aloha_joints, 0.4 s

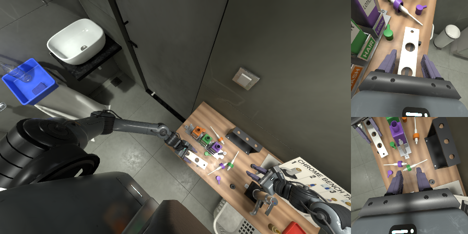R joints 74 69 -108 104 -38 9 -137, 420 -286 1101, 10 49 -87, 98 -19 0, 37. L joints 10 29 -62 86 -30 -9 -170, 293 -23 932, 8 -74 -66, -99 -11 0, 66. Torso joints 711. Base. Camera 200 34 1815, 24 21 -95, 66 -76 0
[0.182, 0.508, -1.078, 1.494, -0.527, -0.157, -2.964, 0.70, 1.294, 1.196, -1.889, 1.815, -0.670, 0.154, -2.394, 0.39, 0.711, 0.000, 0.000, 0.000]

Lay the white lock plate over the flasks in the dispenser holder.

[0.209, 0.491, -1.124, 1.451, -0.494, -0.133, -2.957, 0.38, 1.294, 1.196, -1.889, 1.815, -0.670, 0.154, -2.394, 0.39, 0.711, 0.000, 0.000, 0.000]
